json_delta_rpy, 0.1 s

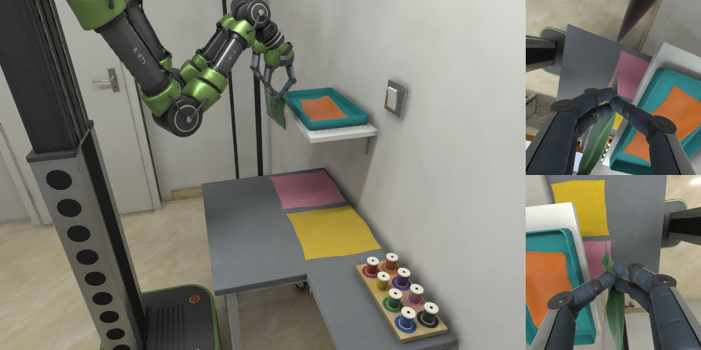R 526 -9 454, 0 -1 -100, -100 1 0, 0, tips 0 -7 142, 12 8 145, -12 8 145. L 527 195 455, 0 0 -100, 97 24 0, 0, tips 0 5 143, 12 -7 145, -12 -8 145. Base. Camera 263 -1042 777, 17 85 -50, 98 -21 -3

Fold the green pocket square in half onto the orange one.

{"right": {"position": {"x": 7.8, "y": -0.3, "z": 6.1}}, "left": {"position": {"x": 6.8, "y": -0.6, "z": 6.2}}}
